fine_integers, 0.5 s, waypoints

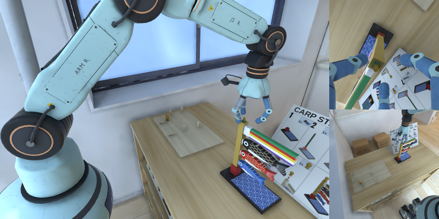R 577 -61 282, 0 6 -100, 100 8 1, 55, tips 0 -36 146, 30 18 146, -31 18 147. Base. Camera 142 -447 606, 29 83 -47, 93 -37 -7
57655,-6144,28177,-21006,-22864,-671,5510,0,-3603,14648,3040,1758,14624,-3078,1770,14661,0,0,0

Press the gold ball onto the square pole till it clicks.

55715,3065,32887,-19212,-24479,-573,5577,0,-3641,14645,3096,1780,14619,-3044,1738,14657,-3,23,0
